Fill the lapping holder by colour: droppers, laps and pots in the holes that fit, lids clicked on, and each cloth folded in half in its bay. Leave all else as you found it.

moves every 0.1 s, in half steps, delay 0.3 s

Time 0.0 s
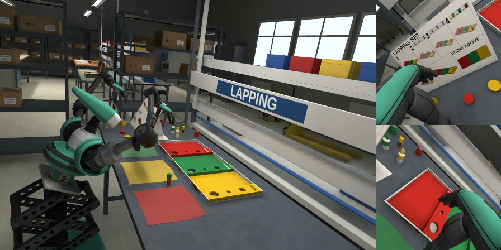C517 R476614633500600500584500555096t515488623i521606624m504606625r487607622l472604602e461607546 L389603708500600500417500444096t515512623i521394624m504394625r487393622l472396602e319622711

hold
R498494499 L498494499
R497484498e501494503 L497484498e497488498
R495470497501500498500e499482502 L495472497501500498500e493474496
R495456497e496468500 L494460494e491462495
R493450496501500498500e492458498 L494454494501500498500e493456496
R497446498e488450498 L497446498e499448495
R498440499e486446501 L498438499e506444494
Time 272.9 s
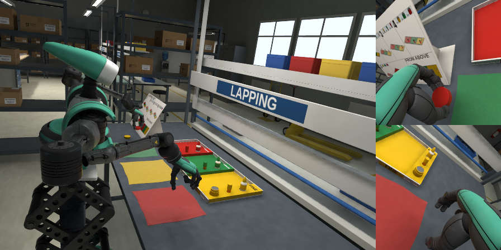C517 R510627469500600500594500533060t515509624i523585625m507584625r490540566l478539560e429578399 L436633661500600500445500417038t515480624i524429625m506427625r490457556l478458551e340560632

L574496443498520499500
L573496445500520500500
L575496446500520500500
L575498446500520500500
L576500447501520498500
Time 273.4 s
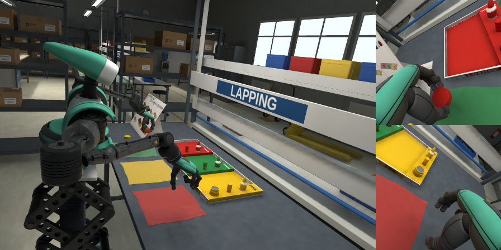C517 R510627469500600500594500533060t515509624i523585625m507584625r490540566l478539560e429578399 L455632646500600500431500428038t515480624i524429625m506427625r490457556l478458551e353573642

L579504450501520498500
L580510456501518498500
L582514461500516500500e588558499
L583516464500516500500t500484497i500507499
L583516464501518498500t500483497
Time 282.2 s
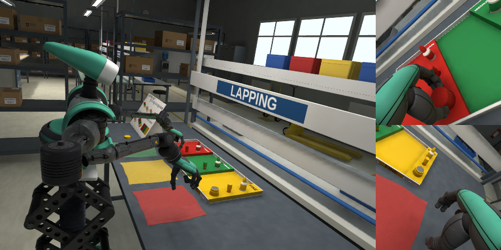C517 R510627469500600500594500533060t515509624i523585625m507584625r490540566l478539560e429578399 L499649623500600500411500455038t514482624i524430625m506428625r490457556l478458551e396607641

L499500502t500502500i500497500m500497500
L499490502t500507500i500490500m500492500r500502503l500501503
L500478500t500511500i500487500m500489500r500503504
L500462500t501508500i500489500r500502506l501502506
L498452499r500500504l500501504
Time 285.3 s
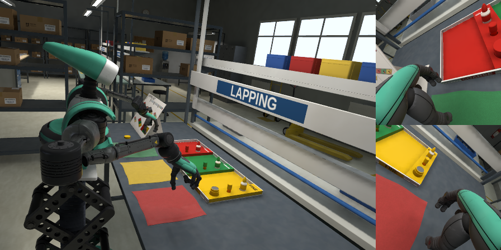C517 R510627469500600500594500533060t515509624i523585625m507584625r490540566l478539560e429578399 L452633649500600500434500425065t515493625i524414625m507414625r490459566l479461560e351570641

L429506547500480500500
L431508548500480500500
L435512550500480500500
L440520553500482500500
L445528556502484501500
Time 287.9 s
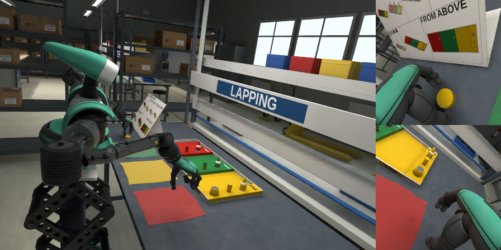C517 R510627469500600500594500533060t515509624i523585625m507584625r490540566l478539560e429578399 L412655686500600500469500405062t515491625i524415625m507415625r490460566l478462560e340558631

hold
hold
hold
hold
Lt500498500i500503500m500503500
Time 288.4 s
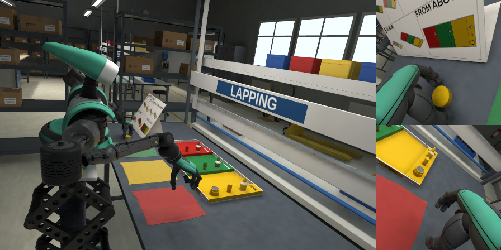C517 R510627469500600500594500533060t515509624i523585625m507584625r490540566l478539560e429578399 L412659686500600500469500405062t515492625i524415625m507415625r490460566l478462560e341560633

Lt500495500i500505500m500505500
Li500505500m500505500
Lt500496500i500505500m500505500
Lt500496500i500505500m500505500
Lt500496500i500505500m500505500
Lt500496500i500505500m500505500
Lt500496500i500505500m500505500
Lt500496500i500505500m500505500
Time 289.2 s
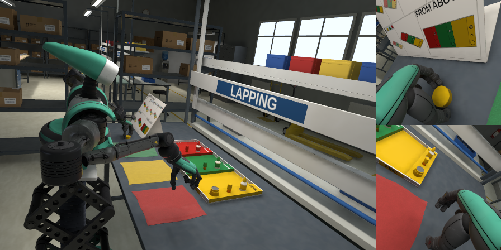C517 R510627469500600500594500533060t515509624i523585625m507584625r490540566l478539560e429578399 L412659686500600500469500405048t515485625i524423625m506423625r490460566l478462560e341560633

Lt499500500i500505500m500505500
Lt500496499i500502499m500501499
Lt501487498i499504499m500504498r500500498l501499498
Lt502479496i499506499m500506498r500500497
Lt502479495i499509498m499508497l501499497
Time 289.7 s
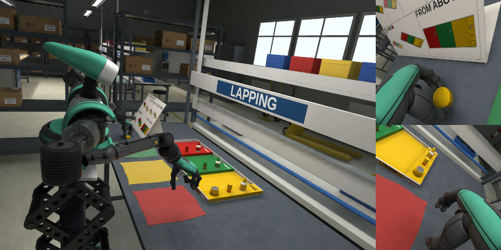C517 R510627469500600500594500533060t515509624i523585625m507584625r490540566l478539560e429578399 L412659686500600500469500405040t515484625i524429626m506429626r490460566l478462560e341560633

Lt501480495i499511497m499510497r500500497l501500497
Li499512498m500511497r500500497
Li499512498r500500497l500500498
Lt501480496r500500497l500500498
hold
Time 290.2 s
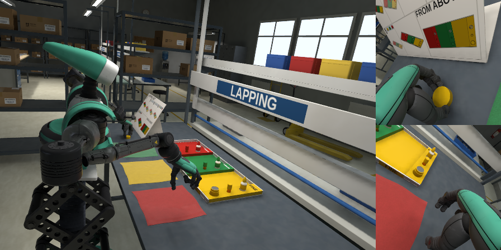C517 R510627469500600500594500533060t515509624i523585625m507584625r490540566l478539560e429578399 L412659686500600500469500405037t515480624i524428625m506428625r490460562l479461556e341560633

Lr500499497l500499498
hold
hold
L502488497500502500500t502479495i498510497r499499498l500499498
L504474493
L507456488498504499500
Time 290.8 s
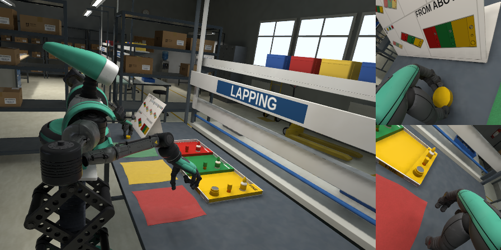C517 R510627469500600500594500533060t515509624i523585625m507584625r490540566l478539560e429578399 L412659686500600500469500405037t515481624i524429626m507429625r490459558l479460553e341560633

L510446483497506501500r500498499
L519440471500510500500
L530440460500512500500
L542450446500516500500e489490487
L550462436499520502500
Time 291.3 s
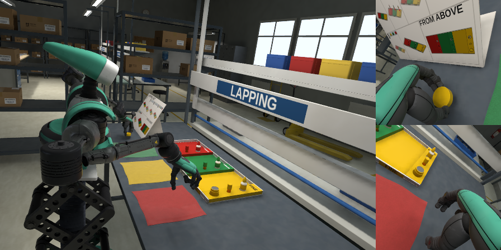C517 R510627469500600500595500533060t515509624i523585625m507584625r490540566l478539560e429578399 L413650683500600500466500406037t515481624i524429625m507429625r490458556l478459551e339555629

L558472430498522499500
L559476428498524499500
L560476426500524500500
L560476426500524500500
L560476426498522499500
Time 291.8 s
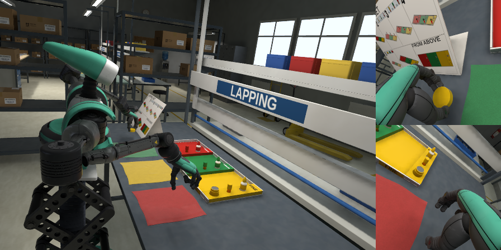C517 R510627469500600500595500533060t515509624i523585625m507584625r490540566l478539560e429578399 L425639668500600500451500413037t515481624i524429625m507429625r490457556l478459551e338554628

L559476428498524499500
L561476429500524500500
L564480428500524500500
L566484429500522500500
L568488433498522499500
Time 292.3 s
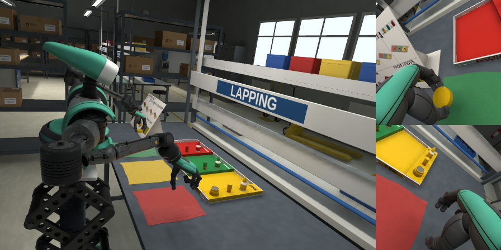C517 R510627469500600500594500533060t515509624i523585625m507584625r490540566l478539560e429578399 L440633649500600500434500425037t515481624i524429625m507429625r490457556l478459551e343559633

L572492435500522500500t503479496m499510497
L573496436500520500500
L574496434500520500500
L575496437498520499500
L573496436501522498500e598586505
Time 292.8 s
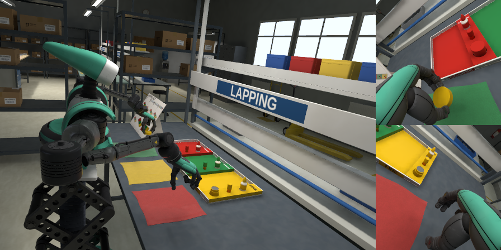C517 R510627469500600500594500533060t515509624i523585625m507584625r490540566l478539560e429578399 L458630632500600500421500439037t516481624i524429625m506429625r490457556l478459551e359578644

L573498436501522498500e599570496
L574496434501522498500e601558488
L574496434498520499500e598552482
L574496434500520500500e596540477
L575496437501520498500
